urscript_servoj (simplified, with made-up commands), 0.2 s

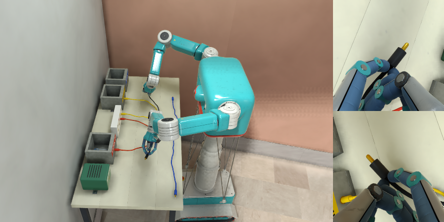R joints 91 53 -109 112 70 -84 -25, 438 -316 102, 17 -52 -84, -24 80 -54, 0, tips 0 24 80, 8 0 123, 0 -6 96, -8 0 123. L joints 91 41 -105 108 73 -89 -23, 436 239 103, 20 51 -84, 31 78 55, 0, tips 0 -23 79, 7 0 122, 0 6 96, -8 0 122. Torso joints 489. Base. Camera 427 1278 1373, -6 -74 -67, -100 5 3
right: servoj([1.5907, 0.9167, -1.9063, 1.9546, 1.2236, -1.4744, -0.4323])
right: rq_move(255)
right: set_thumb([0.000, 0.024, 0.080])
right: set_index([0.008, 0.000, 0.123])
right: set_middle([0.000, -0.006, 0.096])
right: set_ring([-0.008, 0.000, 0.123])
left: servoj([1.5929, 0.7173, -1.8255, 1.8904, 1.2796, -1.5574, -0.4055])
left: rq_move(255)
left: set_thumb([0.000, -0.023, 0.079])
left: set_index([0.007, 0.000, 0.122])
left: set_middle([0.000, 0.006, 0.096])
left: set_ring([-0.008, 0.000, 0.122])
set_torso([0.489])
set_base([0.000, 0.000, 0.0000])

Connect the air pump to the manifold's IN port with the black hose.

right: servoj([1.6015, 0.8271, -1.8909, 1.9585, 1.1747, -1.4556, -0.4681])
right: set_thumb([0.000, 0.024, 0.085])
right: set_index([-0.005, 0.000, 0.115])
right: set_middle([0.000, -0.014, 0.084])
right: set_ring([0.006, 0.000, 0.114])
left: servoj([1.5947, 0.7905, -1.8633, 1.9344, 1.1776, -1.4775, -0.5390])
left: set_thumb([0.000, -0.023, 0.085])
left: set_index([-0.007, 0.000, 0.114])
left: set_middle([0.000, 0.014, 0.083])
left: set_ring([0.006, 0.000, 0.114])
